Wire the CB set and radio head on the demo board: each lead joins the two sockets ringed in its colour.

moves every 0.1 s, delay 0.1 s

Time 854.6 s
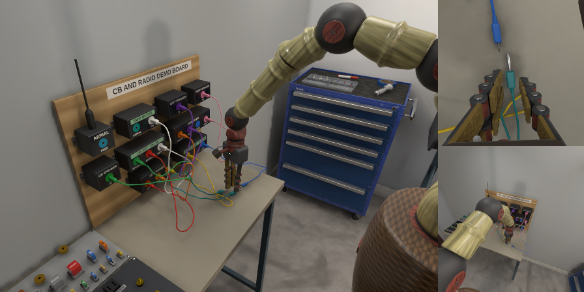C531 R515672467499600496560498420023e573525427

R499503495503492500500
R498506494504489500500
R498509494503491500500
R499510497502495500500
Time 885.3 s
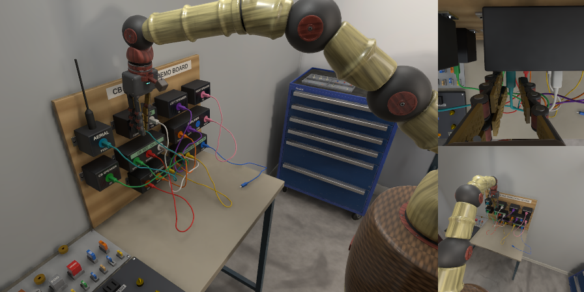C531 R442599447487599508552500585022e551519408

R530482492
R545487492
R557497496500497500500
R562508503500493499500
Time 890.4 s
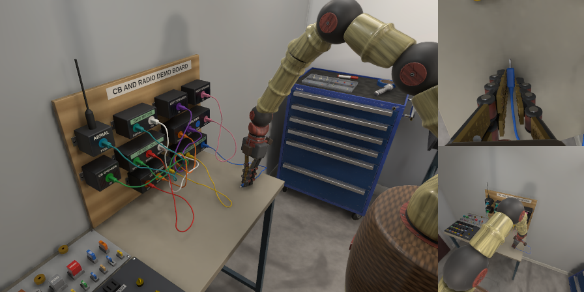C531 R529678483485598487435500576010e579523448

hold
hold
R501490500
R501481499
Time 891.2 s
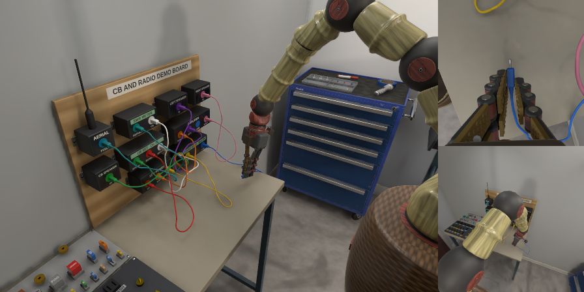C531 R528662483485598489439499579010e583511441

R492446500506531495500
R490451501507536495500
R488455503508539497500
R485456506508540498500
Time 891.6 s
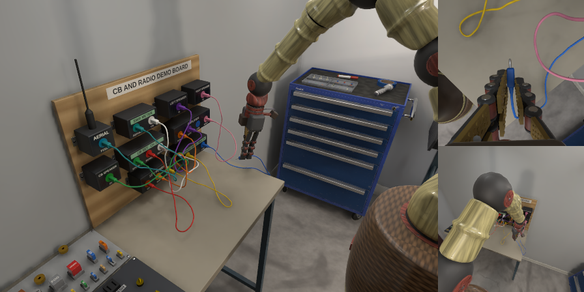C531 R524641483489599505482493598010e587499428

R482457508509540500500
R479459510510540502500
R473462514510537504500
R464465521509531505500
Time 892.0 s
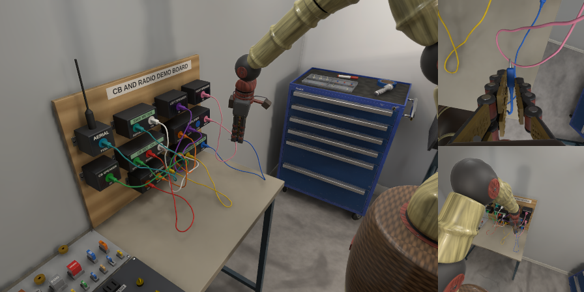C531 R515625488495597523536481591010e586494420

R457476528506521504500
R453490533503511502500
R456505535
R464515532
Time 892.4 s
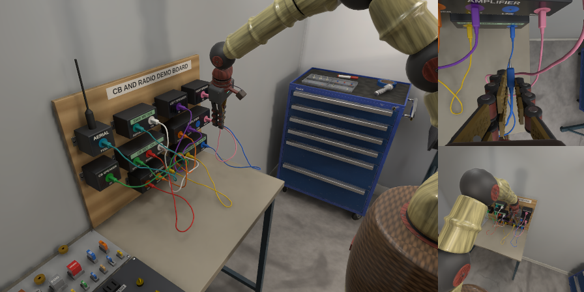C531 R496620500498596528554477581010e574505425

R476519525
R486515517
R494508509
R499502503
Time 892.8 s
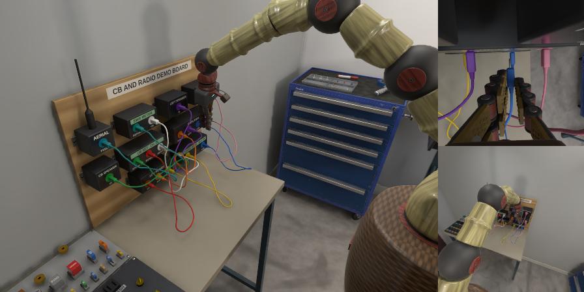C531 R488627508497596529554477581010e568515431

hold
hold
hold
hold
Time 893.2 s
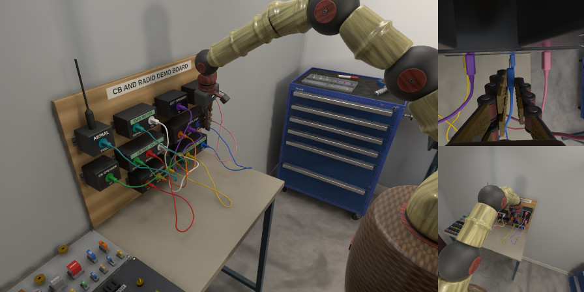C531 R488627508497596529554477581010e568515431

hold
R503498501
hold
hold
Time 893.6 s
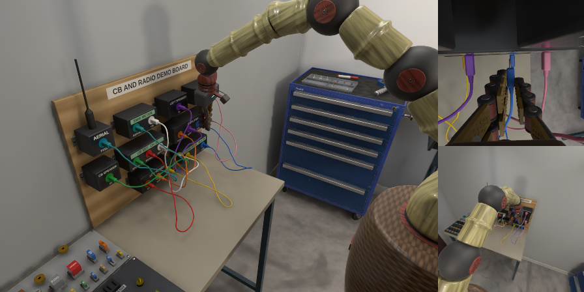C531 R488627508497596529554477581010e568515431

hold
R500498501
R498498502
R496498503
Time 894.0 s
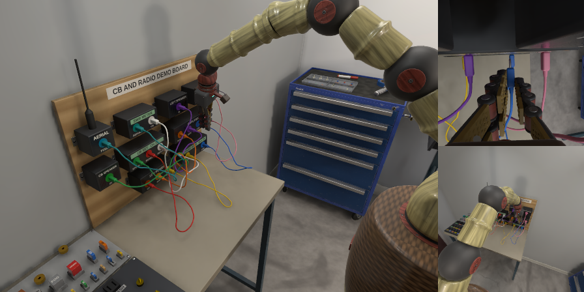C531 R488627509497596529554477581010e567516431

R494499504
R493499506500500501500
R492498507501500502500
R491498508
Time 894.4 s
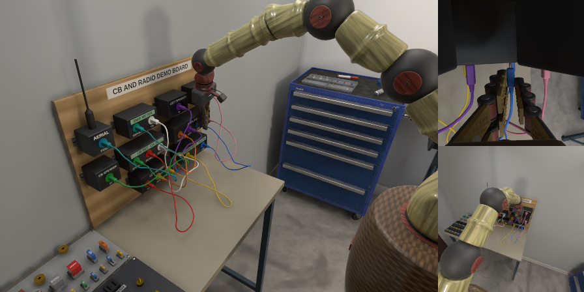C531 R485627511496596529554478581010e566519433

R491497508502500502500
R489497509502499503500
R488497510
R486496512
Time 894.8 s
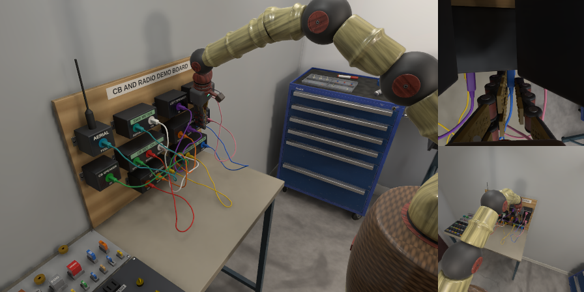C531 R484627511496596529554478581010e564522434

R484496512
R484496513503499504500
hold
hold
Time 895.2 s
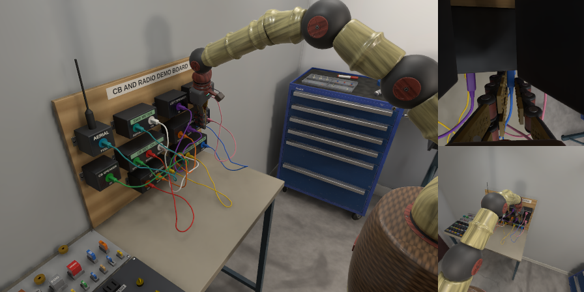C531 R484627511497596528554478581010e563524435

R489497509503500504500
R493498506502500503500
R498498503501500502500
R501499501501500501500
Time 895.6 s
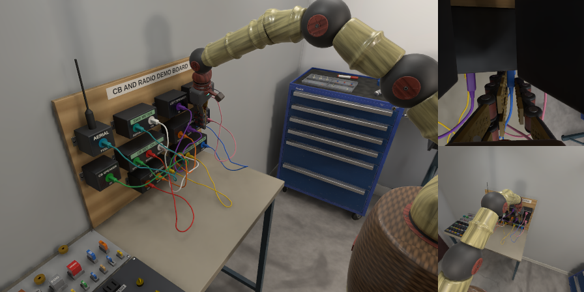C531 R484627511497596528554478581010e563522434

R502499500
hold
hold
hold
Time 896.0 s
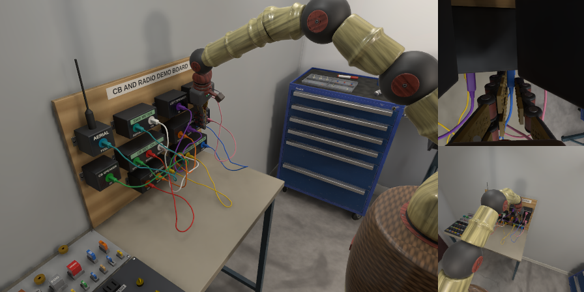C531 R484627511497596529554477581010e564520433

R502499500500500500513
hold
hold
R502499500
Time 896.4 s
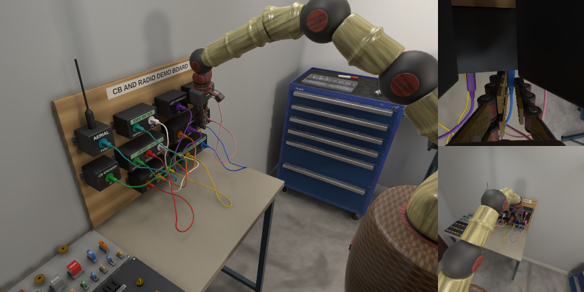C531 R484627511497596529554477581011e565520433

hold
hold
hold
hold
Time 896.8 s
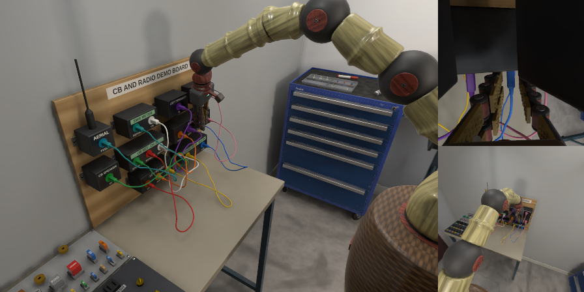C531 R484627511497596529554477581023e565520433

hold
hold
R504492497500500500522
R506485493
R512475486
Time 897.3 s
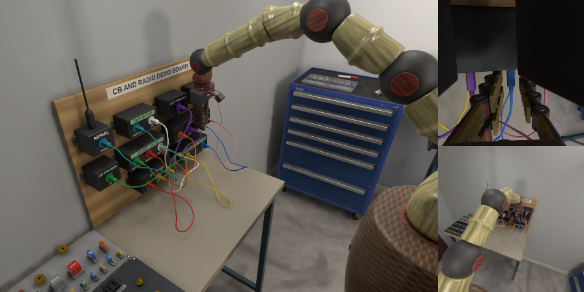C531 R484626511497596529554477581023e566517432

R519469479
R527464472
R534463467499500500500
R538463464495501500500
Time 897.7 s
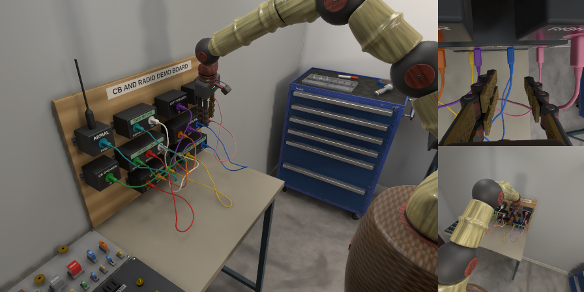C531 R492614501496595530554477581045e576502423

R540465463491501501500
R541467464487501502500
R540469465484501502500
R536471468485501502500
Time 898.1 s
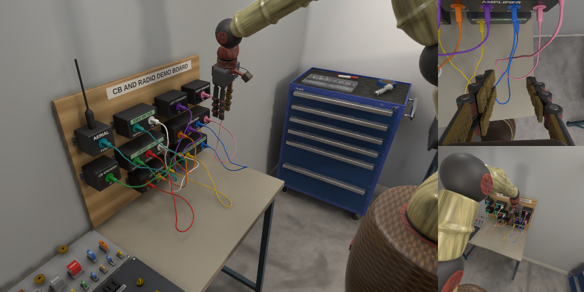C531 R508600486494598518555488583045e591488415

R530475473489500501500
R523481480494500500500
R516487486
R508494493
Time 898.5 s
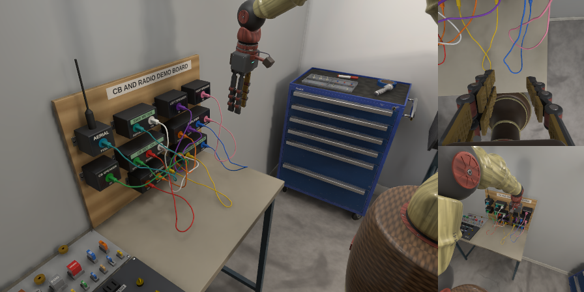C531 R519592476492600506556500583045e601482410

R503497498
hold
hold
hold
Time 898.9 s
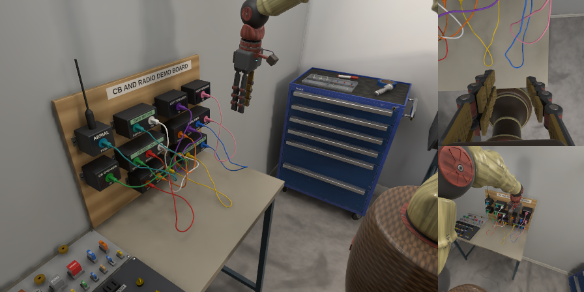C531 R520591475492600505556500583045e601482409

hold
hold
hold
hold
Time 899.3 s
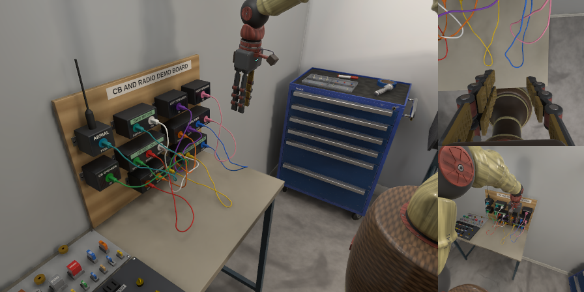C531 R520591475493600505556500583045e601482409

hold
hold
hold
hold
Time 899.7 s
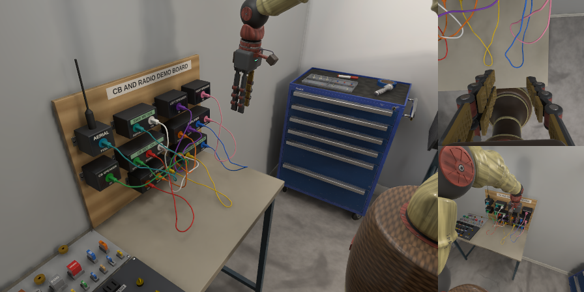C531 R520591475493600505556500583045e601482409

hold
hold
hold
hold
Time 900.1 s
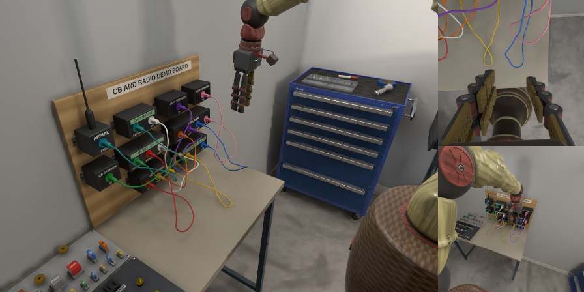C531 R520591475493600505556500583045e601482409

done
